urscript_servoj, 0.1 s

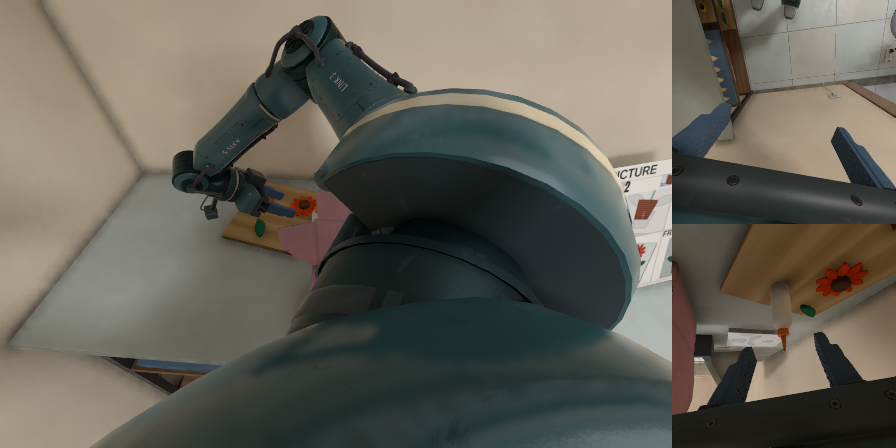R joints 93 51 -131 84 -96 98 -21, 371 -471 151, -49 -55 -67, 79 -60 -8, 64. L joints 134 42 -104 106 -55 97 -118, 381 168 482, 0 0 -100, 0 100 0, 110. Torso joints 499. Base. Head -66 48. Camera 61 -72 625, 27 -61 -74, -91 -41 0
servoj([1.6288, 0.8853, -2.2857, 1.4740, -1.6793, 1.7182, -0.3597]) # right
rq_move(107) # right
servoj([2.3417, 0.7322, -1.8159, 1.8459, -0.9533, 1.6964, -2.0577]) # left
rq_move(0) # left
set_torso([0.499])
set_base([0.000, 0.000, 0.0000])
set_head([-1.1510, 0.8371])

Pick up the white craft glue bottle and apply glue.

servoj([1.5317, 0.9455, -2.2601, 1.5032, -1.7853, 1.6923, -0.2566]) # right
servoj([2.3444, 0.7305, -1.8144, 1.8421, -0.9510, 1.7002, -2.0588]) # left
set_torso([0.497])
set_base([0.000, 0.000, -0.0002])
set_head([-1.1493, 0.8365])
